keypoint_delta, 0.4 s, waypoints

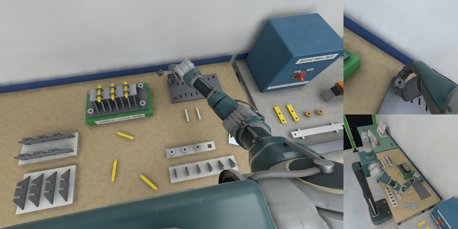R -3 711 553, -12 99 -1, -18 -1 98, 19, tips 16 28 124, 24 62 126, 6 62 125, -10 43 56, -22 41 51. Base. Head -10 64. Camera 741, 0 90 44, 100 0 0

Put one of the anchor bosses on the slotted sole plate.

R499497500499499514504500486t502520494i498489496m500493497r500500500l500500500 B499499500 E500499
